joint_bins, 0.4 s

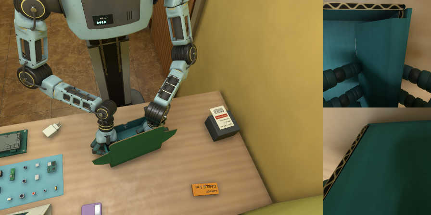R joints 8 24 -47 99 -8 -78 -36, 447 -171 9, 47 -23 -85, 11 97 -21, 4, tips 19 -10 108, 19 11 104, -19 12 105, -19 -8 110. L joints 31 11 -56 78 31 -88 -40, 436 49 14, 0 0 -100, -3 100 0, 36, tips 19 25 110, 19 -27 111, -19 -26 110, -19 26 110. Torso joints 757. Base. Camera 767 -147 915, -43 28 -86, 39 92 11

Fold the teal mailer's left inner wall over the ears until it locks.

128 128 128 128 128 128 128 0 128 128 128 128 128 128 128 128 128 128 128 128 127 128 127 130 125 129 130 78 128 126 128 128 128 128 128 128 128 128 126 128 128 128 128 128
